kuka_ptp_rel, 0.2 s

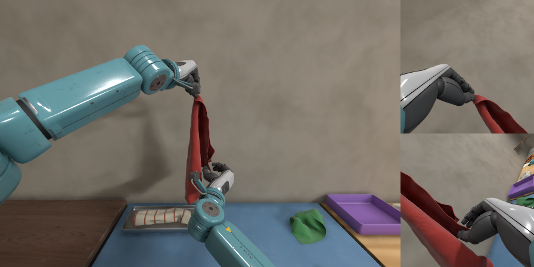R joints 67 -6 -43 65 -48 -60 155, 773 -34 1058, 93 37 0, 37 -92 8, 18, tips 15 31 125, 21 63 126, 4 64 125. L joints 125 9 -83 50 55 -35 42, 771 15 1305, 72 -26 -64, -60 22 -77, 0, tips 15 -39 125, 20 -52 126, 4 -47 125. Torso joints 219. Base. Head 0 14. Camera 199 0 1323, 97 0 -25, 0 -100 0

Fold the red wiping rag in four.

R: GRIP(8.6)
R: SET_thumb({thumb_x 0.1, thumb_y 3.3, thumb_z 0.0})
R: SET_index({index_x 0.0, index_y -3.5, index_z 0.1})
R: SET_middle({middle_x 0.0, middle_y -3.0, middle_z 0.0})
